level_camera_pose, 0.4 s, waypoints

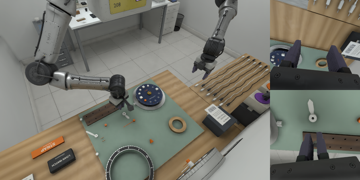R -73 676 452, 0 100 0, -65 0 -76, 12. L 384 565 604, 0 100 1, 63 0 -78, 60. Base. Camera 756, 1 77 64, 100 -2 0
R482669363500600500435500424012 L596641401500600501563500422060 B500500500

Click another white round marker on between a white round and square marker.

R503665380500600500481500402000
